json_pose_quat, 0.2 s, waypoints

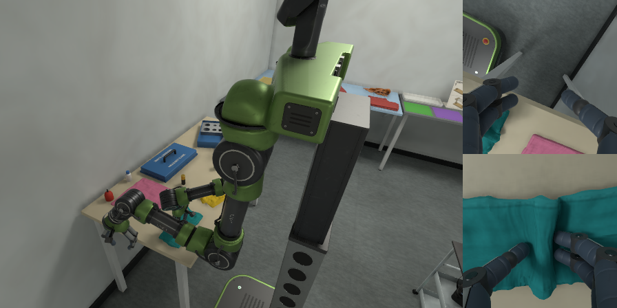R 446 5 19, 0 0 -100, 0 100 0, 28, tips 0 -21 145, 12 24 147, -12 24 147. L 517 284 161, 0 0 -100, 93 37 0, 50, tips 0 34 145, 12 -33 147, -12 -33 147. Base. Camera -83 687 1014, 32 -76 -56, -90 -42 6
{"right": {"position": [0.446, 0.005, 0.019], "rotation": [0.002, 0.001, 1.000, 0.002], "gripper": 0.028, "thumb": [0.000, -0.021, 0.145], "index": [0.012, 0.024, 0.147], "middle": [-0.012, 0.024, 0.147]}, "left": {"position": [0.517, 0.284, 0.161], "rotation": [0.000, 0.561, 0.828, -0.001], "gripper": 0.050, "thumb": [0.000, 0.034, 0.145], "index": [0.012, -0.033, 0.147], "middle": [-0.012, -0.033, 0.147]}, "base": [0.000, 0.000, 0.000]}

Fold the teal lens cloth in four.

{"right": {"position": [0.445, 0.004, 0.015], "rotation": [0.001, 0.001, 1.000, -0.001], "gripper": 0.019, "thumb": [0.000, -0.016, 0.145], "index": [0.012, 0.019, 0.147], "middle": [-0.012, 0.019, 0.147]}, "left": {"position": [0.518, 0.284, 0.161], "gripper": 0.051, "index": [0.012, -0.034, 0.147]}}
